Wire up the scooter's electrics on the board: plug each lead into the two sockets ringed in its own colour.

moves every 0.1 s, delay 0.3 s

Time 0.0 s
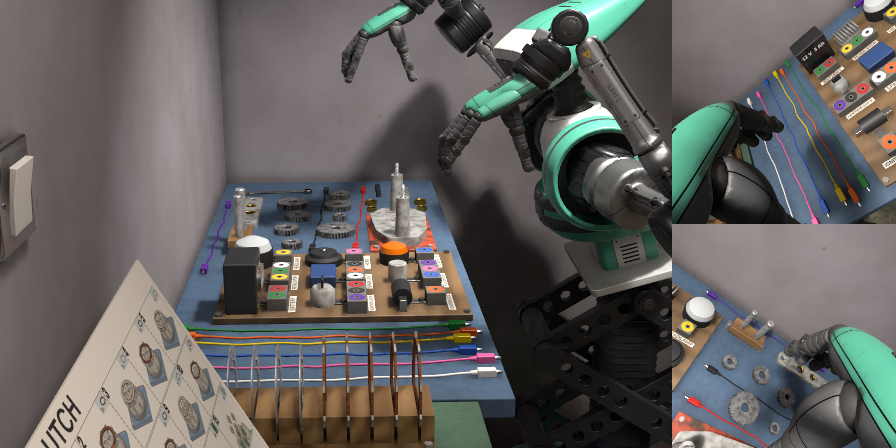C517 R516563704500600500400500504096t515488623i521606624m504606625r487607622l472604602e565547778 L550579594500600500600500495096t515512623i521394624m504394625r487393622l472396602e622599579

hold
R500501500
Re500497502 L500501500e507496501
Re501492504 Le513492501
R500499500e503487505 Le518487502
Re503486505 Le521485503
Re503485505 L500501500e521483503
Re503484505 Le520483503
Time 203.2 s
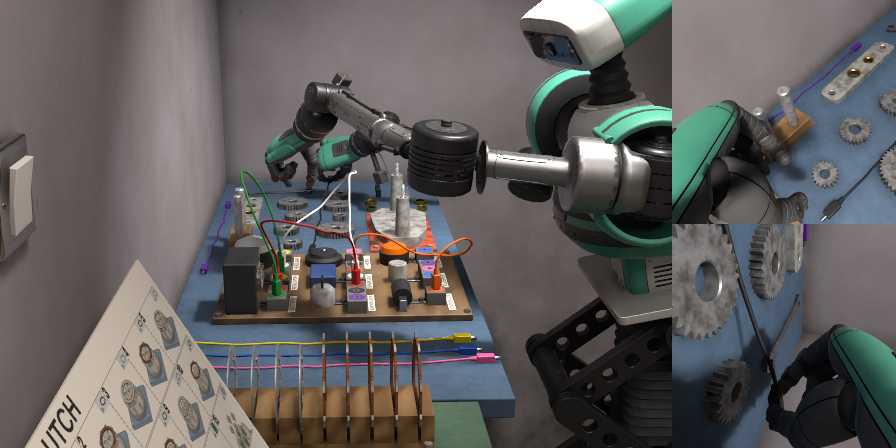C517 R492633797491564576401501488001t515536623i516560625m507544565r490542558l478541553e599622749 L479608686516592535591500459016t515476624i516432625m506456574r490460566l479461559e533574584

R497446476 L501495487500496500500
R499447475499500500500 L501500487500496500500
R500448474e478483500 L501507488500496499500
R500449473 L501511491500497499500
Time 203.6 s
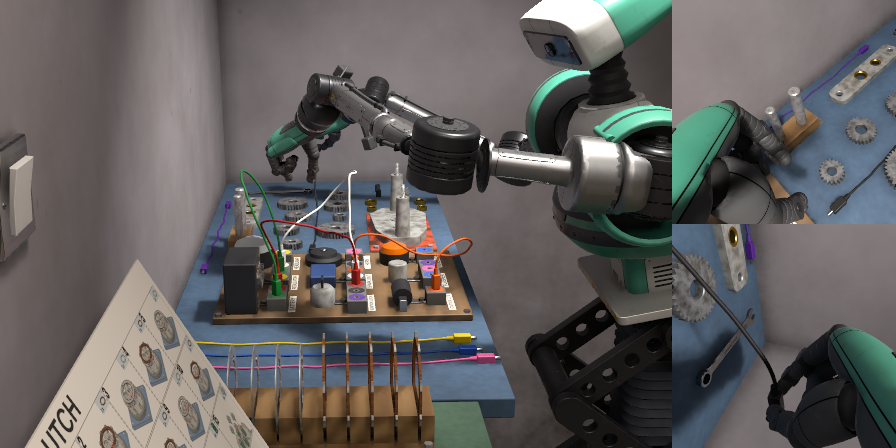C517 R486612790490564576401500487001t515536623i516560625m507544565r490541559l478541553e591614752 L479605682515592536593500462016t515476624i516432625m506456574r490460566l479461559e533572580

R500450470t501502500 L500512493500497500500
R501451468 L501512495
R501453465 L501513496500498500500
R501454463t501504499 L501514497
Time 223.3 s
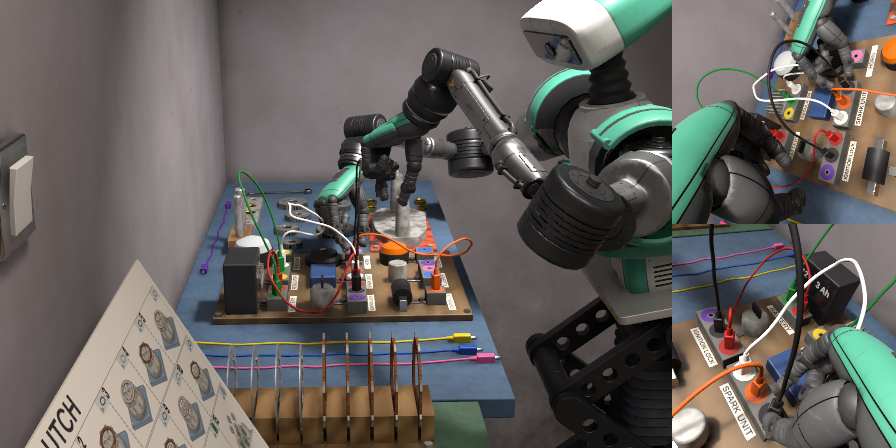C517 R502627652522593470421500439011t515528624i515565626m506543574r490540565l478539559e565609742 L518594607494600493570499429011t515472625i515434625m506457574r490460566l479461560e563577518

hold
R500499501500499500500
R500499501499498500500t500502500i500495499
R500499501t500504500i501493499
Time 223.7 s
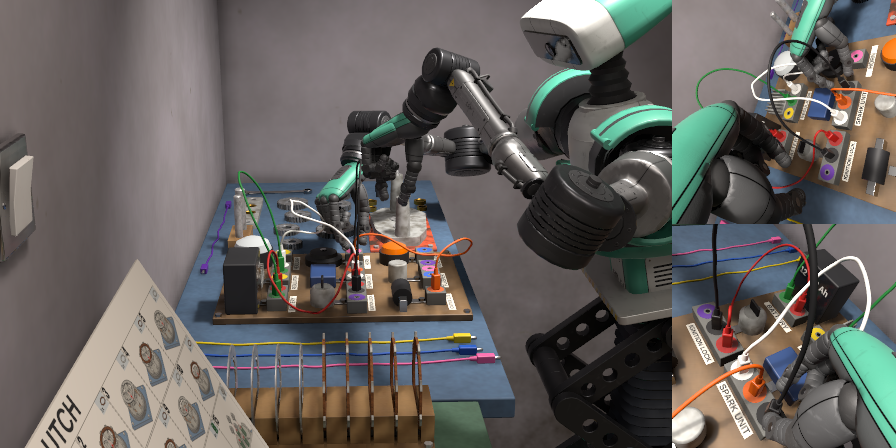C517 R502627652521594474420501440011t515528624i515565626m506543574r490540566l478539559e564608741 L518594607494600493570499429011t515472625i515434625m506457574r490460566l479461560e563577518

Ri501494500
Rt500504500i500496500
Rt500503500i500496500
Rt500503500i501495500
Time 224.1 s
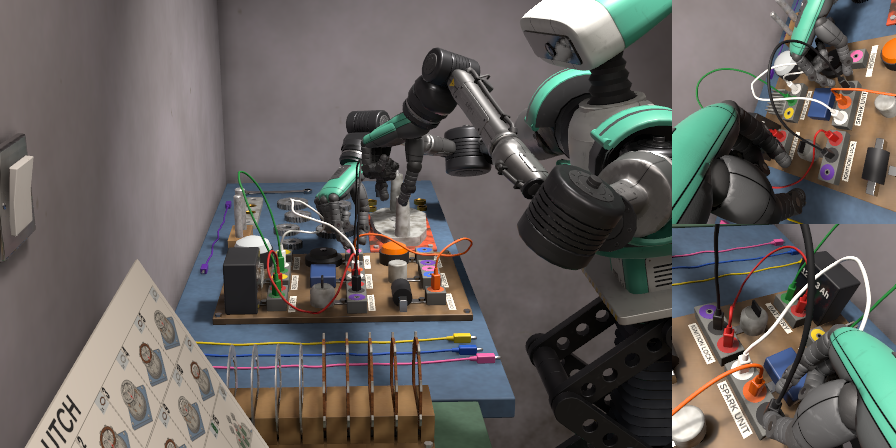C517 R502627653521594473421500439007t515530624i515561625m506543574r490540566l478539559e564608741 L518594607494600494570499429011t515472625i515434625m506457574r490460566l479461560e563577518

Rt500504500i501495500
Rt500504500i501495500
Rt499500500i500498500
Rt500509497i501489496m500500499r500500499l501500499
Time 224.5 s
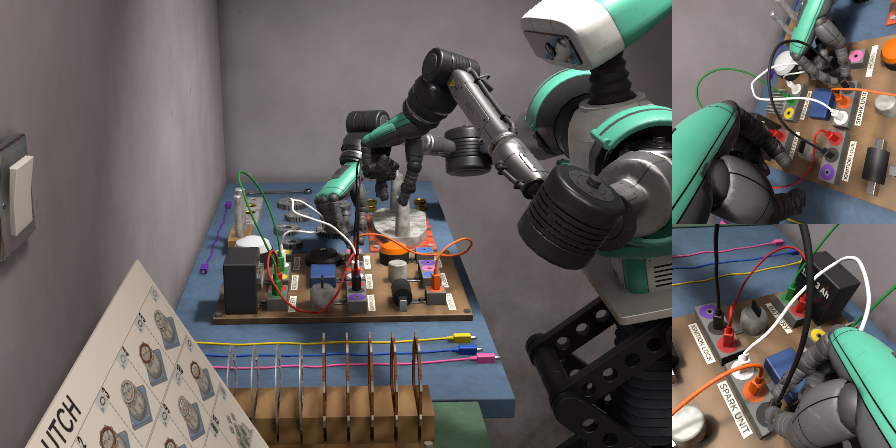C517 R502626653521594473421500439000t515534624i516556626m506543574r490540566l478539559e564608741 L518594607494600494570499429011t515472625i515434625m506457574r490460566l479461560e563577518

Rt502519494i503480492m500500497r500500497l501500497
Rt503526490i505476489
Rt503528490i504477489m500500497r500500497l501500497
R500503500m500500497r500500497
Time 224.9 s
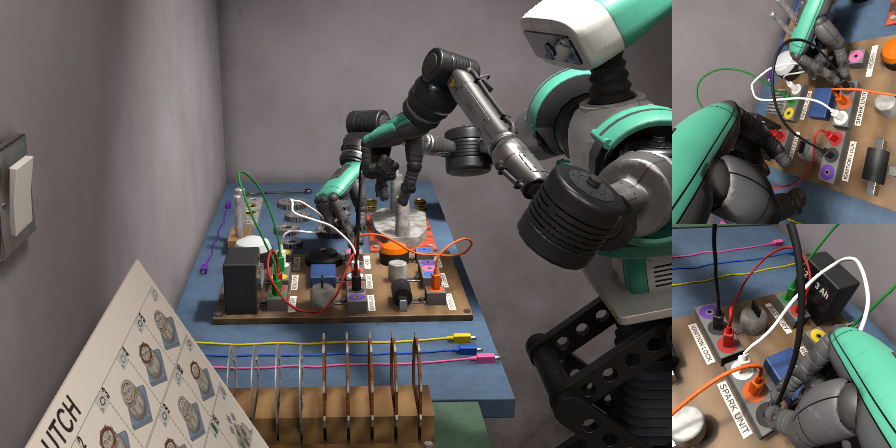C517 R502626653521594473421500439000t515534625i517551626m506543574r490540566l479539559e564608741 L518594607494600494570499429011t515472625i515434625m506457574r490460566l479461560e563577518

R500506500m500500497l500500498
R500509500m500500497r499500497l500500498
R499512500501498499500
R499514500501492499500t504528489m500500497r500501497l500501498
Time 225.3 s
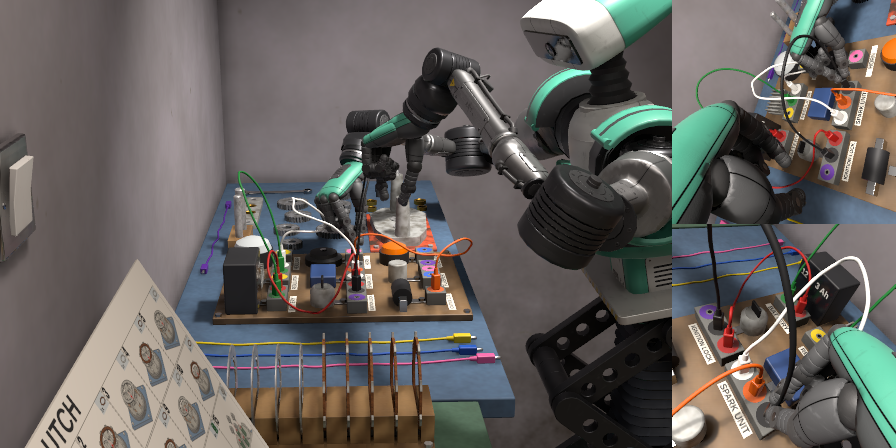C517 R502626653521594473421500439000t514535625i517549625m506543570r491540562l479539556e564608741 L518594607494600494570499429011t515472625i515434625m506457574r490460566l479461560e563577518

R499514500500485499500
R499515499500481500500m500500497r500501498l500501498
R498516499501479500500
R499517499501479499500
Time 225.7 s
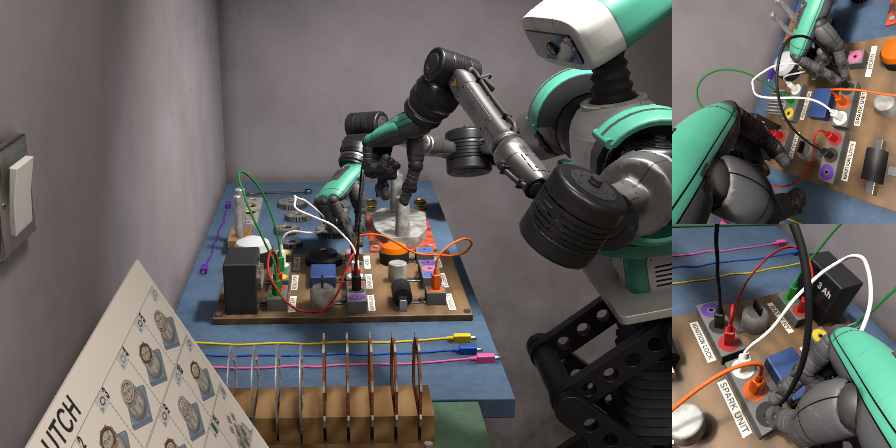C517 R502627653522594474424500436000t514535625i518549625m506543566r490540559l479540553e563609741 L519594607494600494570500429011t515472625i515434625m506457574r490460566l479461560e563577518

R499518499501480499500m500502499r500501499l500501499
R499516501501487499500
hold
R500515502r499501499
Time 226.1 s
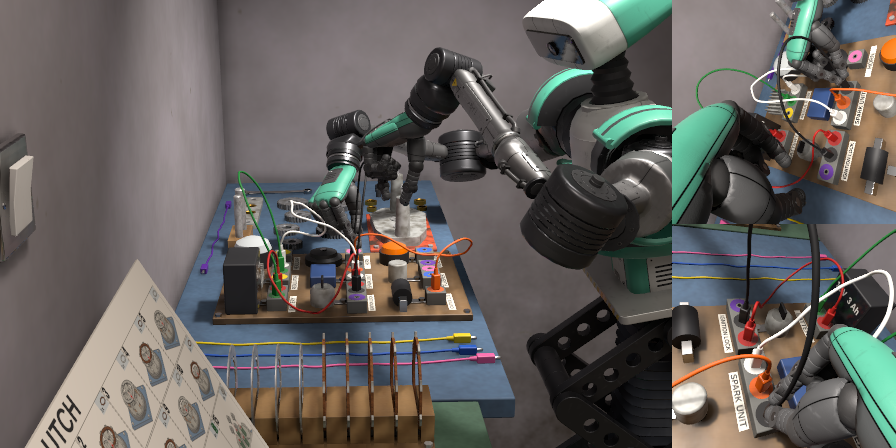C517 R502628652527594479441499419000t515535625i518549625m506543564r490541557l479541551e559610736 L519594607494600493570500429011t515472625i515434625m506457574r490460566l479461560e563577518

hold
hold
hold
hold
